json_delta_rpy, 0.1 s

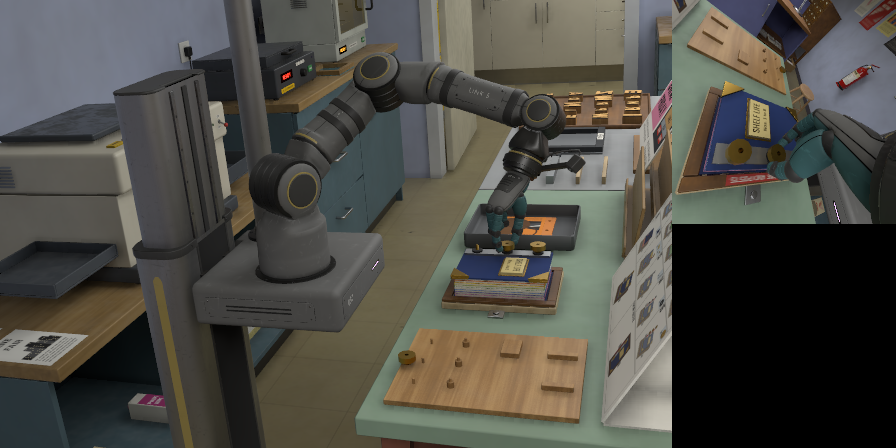R 448 -6 71, 0 0 -100, -60 -80 0, 14, tips 10 20 104, 13 57 106, 6 38 53. Base. Camera 635 -1274 588, -34 88 -34, 94 32 -10

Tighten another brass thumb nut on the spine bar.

{"arm": {"grip": 0.34, "thumb": {"thumb_x": 1.2, "thumb_y": -3.7, "thumb_z": 0.0}, "index": {"index_x": 0.0, "index_y": 4.8, "index_z": 0.0}, "middle": {"middle_x": 0.0, "middle_y": -1.0, "middle_z": 3.0}}}
